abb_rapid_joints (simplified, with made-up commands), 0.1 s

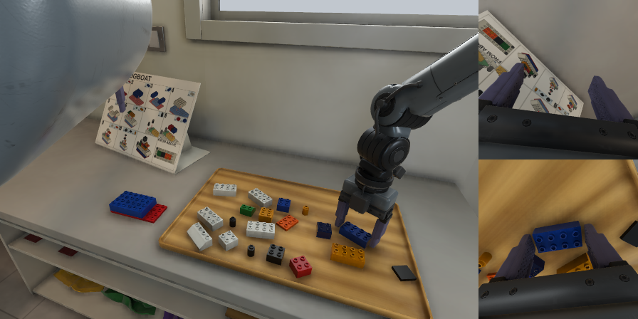R joints 76 88 -122 105 -45 -11 -24, 261 -521 32, 0 0 -100, -81 -58 0, 72. L joints 43 -10 -3 66 -16 -110 24, 631 113 209, 0 0 -100, 0 100 0, 94. Torso joints 683. Base. Camera -158 -197 451, 87 -10 -47, -11 -99 2
T_ROB_R: MoveAbsJ [75.9,88.2,-122.3,104.7,-44.6,-11.0,-23.6], v10, fine, tool0;
T_ROB_R: g_MoveTo 72.4;
T_ROB_L: MoveAbsJ [43.2,-10.4,-3.2,65.9,-15.6,-110.4,24.2], v10, fine, tool0;
T_ROB_L: g_MoveTo 94.0;
Set_torso [683.4];
Set_base [0.0,0.0,0.0];

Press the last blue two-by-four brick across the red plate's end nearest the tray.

T_ROB_R: g_MoveTo 49.4;
Set_base [-0.1,0.0,0.0];
